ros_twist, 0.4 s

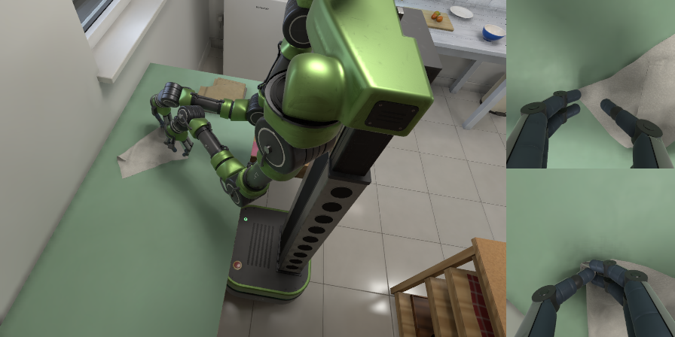R 591 -260 175, 9 -4 -100, -90 42 -9, 0, tips 0 -4 141, 12 7 144, -12 6 144. L 471 -121 185, -2 -1 -100, 100 -6 -2, 28, tips 0 23 146, 12 -22 146, -12 -22 146. Base. Camera 147 617 1190, 1 -58 -82, -98 -15 9

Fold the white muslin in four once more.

right_twist: {linear: {x: 0.000, y: 0.002, z: 0.000}, angular: {x: 0.00, y: 0.00, z: 0.00}}
right_gripper: {position: 0.000}
right_thumb: {thumb_x: 0.000, thumb_y: 0.000, thumb_z: 0.000}
right_index: {index_x: 0.000, index_y: 0.000, index_z: 0.000}
right_middle: {middle_x: 0.000, middle_y: 0.000, middle_z: 0.000}
left_twist: {linear: {x: 0.002, y: -0.002, z: -0.004}, angular: {x: 0.00, y: 0.00, z: -0.02}}
left_gripper: {position: 0.028}
left_thumb: {thumb_x: 0.000, thumb_y: 0.000, thumb_z: 0.000}
left_index: {index_x: 0.000, index_y: 0.000, index_z: 0.000}
left_middle: {middle_x: 0.000, middle_y: 0.000, middle_z: 0.000}
cmd_vel: {linear: {x: 0.000, y: 0.000}, angular: {z: 0.000}}
